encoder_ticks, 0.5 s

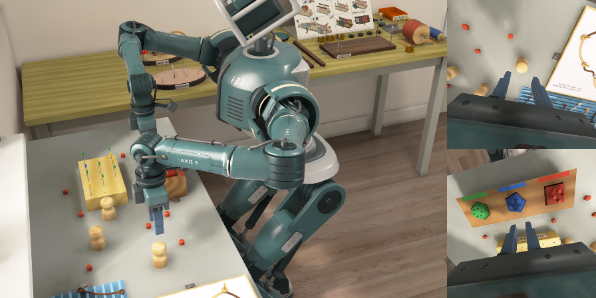R joints 103 26 -98 114 -80 84 -94, 368 -50 112, 0 -1 -100, 0 100 -1, 18. L joints 118 65 -115 108 102 -87 41, 426 322 132, 0 -1 -100, -2 100 -1, 44. Torso joints 252. Base. Camera 588 1346 970, -26 -81 -53, -95 33 -2
3224,2340,935,3340,1143,3003,983,18,3390,2785,744,3274,3204,1055,2516,44,252,0,0,2048

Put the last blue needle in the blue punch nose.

3193,2293,922,3023,1140,3027,717,18,3389,2785,744,3274,3204,1055,2516,44,252,0,0,2048
